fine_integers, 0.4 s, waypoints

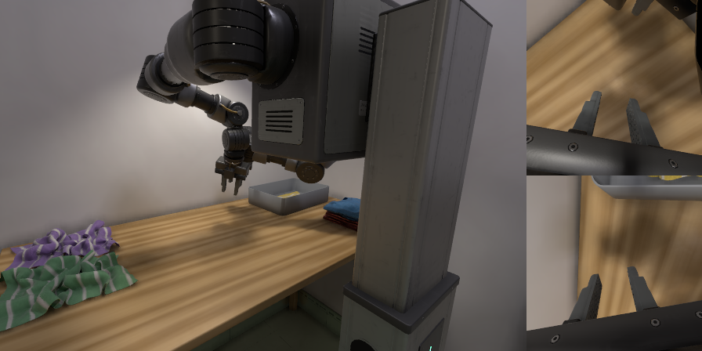R 619 -82 136, 31 -4 -95, -88 -38 -28, 37. L 509 7 138, 38 -11 -92, -71 -68 -21, 36. Base. Camera -299 473 391, 78 -60 -21, -61 -80 2
61864,-8175,13650,-24620,16514,-4267,3655,50910,695,13842,-27579,12384,-6144,3590,0,0,0

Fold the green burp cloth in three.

61816,-8158,13662,-24615,16509,-4276,3655,50882,757,13895,-27577,12381,-6150,3590,3,0,2506
